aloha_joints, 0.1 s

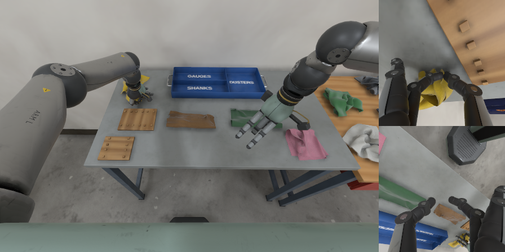R joints 115 58 -113 121 -73 14 23, 452 -248 202, 0 16 -99, -65 75 13, 25, tips 0 -22 145, 23 101 131, 0 21 146, -23 103 129. L joints 85 14 -123 39 -55 5 88, 758 280 24, 27 17 -95, -79 60 -12, 0, tips 0 10 144, 23 -84 143, 0 -4 143, -23 -89 140. Torso joints 813. Base. Head 0 54. Camera 129 -1 669, 58 0 -82, 0 -100 0
[1.487, 0.239, -2.138, 0.685, -0.963, 0.088, 1.535, 0.00, 0.000, 0.010, 0.144, 0.023, -0.084, 0.143, 0.000, -0.004, 0.143, -0.023, -0.089, 0.140, 1.999, 1.014, -1.969, 2.120, -1.280, 0.248, 0.401, 0.20, 0.000, -0.022, 0.145, 0.023, 0.101, 0.131, 0.000, 0.021, 0.146, -0.023, 0.103, 0.129, 0.813, 0.000, 0.000, 0.000, -0.001, 0.949]

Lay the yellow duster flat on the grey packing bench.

[1.522, 0.274, -2.116, 0.772, -0.990, 0.053, 1.559, 0.00, 0.000, -0.001, 0.138, 0.023, -0.089, 0.140, 0.000, 0.010, 0.136, -0.023, -0.089, 0.140, 1.999, 1.014, -1.969, 2.121, -1.280, 0.248, 0.402, 0.20, 0.000, -0.022, 0.145, 0.023, 0.104, 0.129, 0.000, 0.021, 0.146, -0.023, 0.103, 0.129, 0.813, 0.000, 0.000, 0.000, -0.003, 0.949]
